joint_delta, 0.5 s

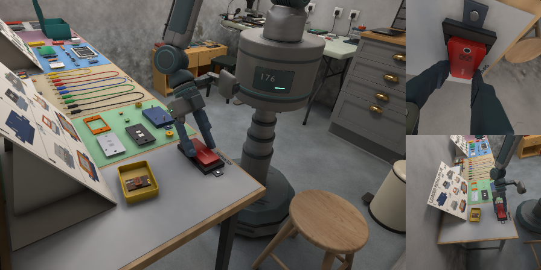R joints 29 60 97 66 45 -138, 595 -132 839, 32 56 -76, -80 59 10, 47. Torso joints 266. Base. Camera 1139 -5 1249, -80 -21 -56, -29 96 5

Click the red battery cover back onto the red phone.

R501500497494504509511 B500500500
